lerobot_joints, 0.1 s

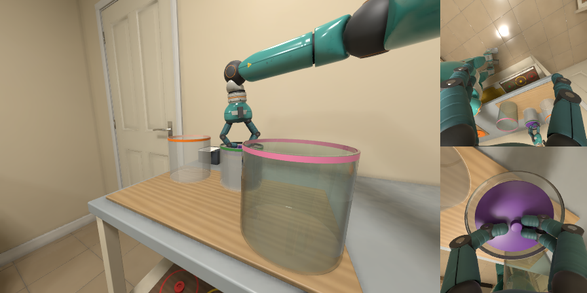R joints 98 70 -88 73 -78 88 -37, 542 -386 994, -4 -7 -100, -51 -86 8, 18, tips 0 -16 129, 12 19 131, -12 19 131. L joints 133 79 -83 94 -55 112 44, 388 268 1270, 0 0 -100, 100 -8 0, 126, tips 0 75 145, 12 -74 147, -12 -74 147. Torso joints 476. Base. Head -35 10. Camera 184 -53 1086, 81 -56 -18, -57 -82 0
{"right_j1.pos": 97.8, "right_j2.pos": 69.8, "right_j3.pos": -87.8, "right_j4.pos": 72.6, "right_j5.pos": -78.5, "right_j6.pos": 87.7, "right_j7.pos": -37.1, "right_grip.pos": 14, "right_thumb_x.pos": 0.0, "right_thumb_y.pos": -16.4, "right_thumb_z.pos": 128.6, "right_index_x.pos": 11.5, "right_index_y.pos": 19.3, "right_index_z.pos": 131.5, "right_middle_x.pos": -11.5, "right_middle_y.pos": 18.5, "right_middle_z.pos": 131.0, "left_j1.pos": 133.1, "left_j2.pos": 79.1, "left_j3.pos": -83.1, "left_j4.pos": 93.6, "left_j5.pos": -55.5, "left_j6.pos": 112.2, "left_j7.pos": 44.1, "left_grip.pos": 100, "left_thumb_x.pos": 0.0, "left_thumb_y.pos": 75.1, "left_thumb_z.pos": 145.4, "left_index_x.pos": 11.5, "left_index_y.pos": -74.1, "left_index_z.pos": 146.5, "left_middle_x.pos": -11.5, "left_middle_y.pos": -74.1, "left_middle_z.pos": 146.5, "t1.pos": 476.2, "forward.pos": 0.0, "left.pos": 0.0, "turn_left.pos": 0.0, "pan.pos": -35.0, "tilt.pos": 10.1}

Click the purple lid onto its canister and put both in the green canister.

{"right_j1.pos": 98.9, "right_j2.pos": 70.1, "right_j3.pos": -87.4, "right_j4.pos": 72.4, "right_j5.pos": -78.2, "right_j6.pos": 89.2, "right_j7.pos": -37.3, "right_grip.pos": 15, "right_thumb_x.pos": 0.0, "right_thumb_y.pos": -17.9, "right_thumb_z.pos": 129.7, "right_index_x.pos": 11.5, "right_index_y.pos": 18.9, "right_index_z.pos": 131.5, "right_middle_x.pos": -11.5, "right_middle_y.pos": 18.0, "right_middle_z.pos": 131.1, "left_j1.pos": 133.2, "left_j2.pos": 79.1, "left_j3.pos": -83.0, "left_j4.pos": 93.7, "left_j5.pos": -55.4, "left_j6.pos": 112.3, "left_j7.pos": 44.2, "left_grip.pos": 100, "left_thumb_x.pos": 0.0, "left_thumb_y.pos": 75.1, "left_thumb_z.pos": 145.4, "left_index_x.pos": 11.5, "left_index_y.pos": -74.1, "left_index_z.pos": 146.5, "left_middle_x.pos": -11.5, "left_middle_y.pos": -74.1, "left_middle_z.pos": 146.5, "t1.pos": 476.2, "forward.pos": -0.1, "left.pos": -0.1, "turn_left.pos": 0.0, "pan.pos": -35.0, "tilt.pos": 10.1}
